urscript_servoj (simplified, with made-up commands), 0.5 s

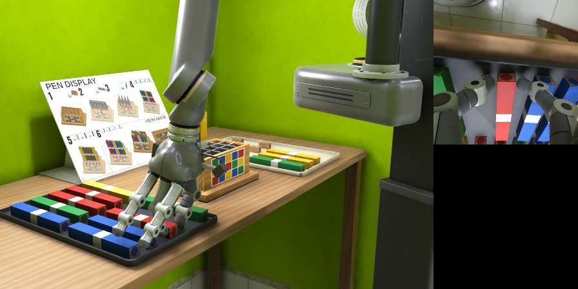R joints -58 46 14 125 -88 15 31, 219 413 33, 10 10 -99, -43 90 5, 31, tips 0 -28 176, 30 125 157, 0 26 178, -30 125 157. Torso joints 837. Base. Camera -644 863 433, 82 -53 -24, -54 -84 0
servoj([-1.0079, 0.8071, 0.2480, 2.1892, -1.5433, 0.2684, 0.5451])
rq_move(202)
set_thumb([0.000, -0.028, 0.176])
set_index([0.030, 0.125, 0.157])
set_middle([0.000, 0.026, 0.178])
set_ring([-0.030, 0.125, 0.157])
set_torso([0.837])
set_base([0.000, 0.000, 0.0000])

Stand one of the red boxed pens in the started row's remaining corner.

servoj([-1.0085, 0.8069, 0.2474, 2.1886, -1.5442, 0.2680, 0.5464])
rq_move(237)
set_thumb([0.000, -0.024, 0.175])
set_index([0.030, 0.124, 0.158])
set_middle([0.000, 0.019, 0.176])
set_ring([-0.030, 0.122, 0.159])
